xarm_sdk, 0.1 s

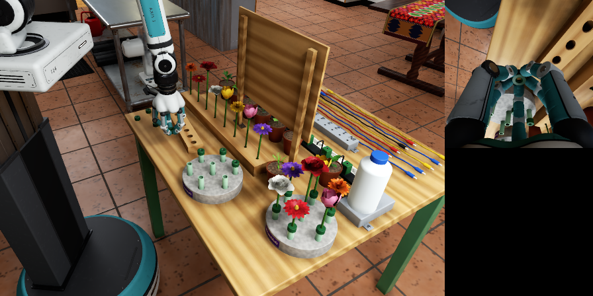R 419 122 915, 0 0 -100, 100 10 0, 19, tips 0 -17 146, 16 -6 146, 11 14 147, -10 14 147, -16 -5 147. Base. Camera 669 -820 1578, -6 79 -61, 100 8 1
arm.set_servo_cartesian([418.5, 121.6, 915.2, -179.8, -0.3, 95.6])
arm.set_gripper_position(100)
arm.move_thumb(0.0, -17.4, 145.8)
arm.move_index(16.4, -5.5, 146.3)
arm.move_middle(10.6, 14.1, 146.7)
arm.move_ring(-10.1, 13.7, 146.6)
arm.move_little(-15.8, -5.5, 146.7)
base.move(0.0, 0.0, 0.0)

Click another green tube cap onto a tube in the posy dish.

arm.set_servo_cartesian([456.5, 85.3, 929.9, -179.8, 0.0, 93.1])
arm.set_gripper_position(21)
arm.move_thumb(0.0, -9.0, 141.7)
arm.move_index(3.5, -1.3, 139.3)
arm.move_middle(1.3, 2.8, 139.4)
arm.move_ring(-0.7, 1.8, 139.0)
arm.move_little(-2.1, -0.6, 139.5)
base.move(-0.1, 0.0, 0.0)
